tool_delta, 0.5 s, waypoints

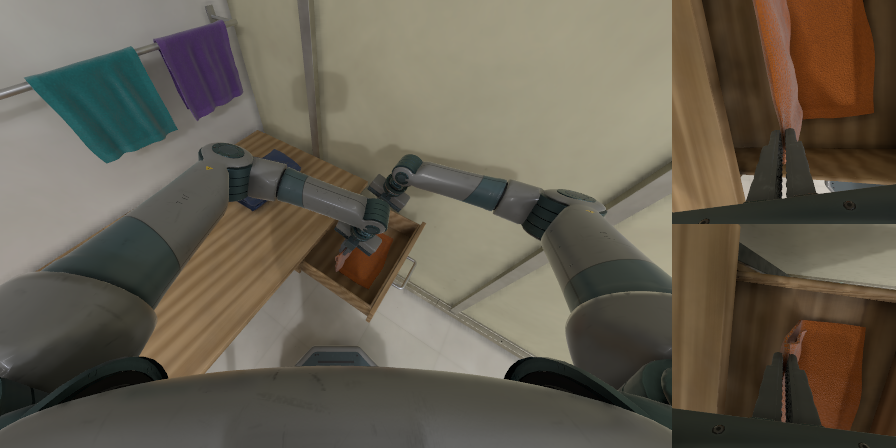R 136 675 529, -25 95 17, 79 30 -54, 5. L 27 676 369, -25 95 17, 79 30 -54, 5. Base. Head 0 54. Camera 1484, 0 82 58, 100 0 0

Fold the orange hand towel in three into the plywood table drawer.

R503535514500500498495 L502538514500499498502 B500500500 E500500
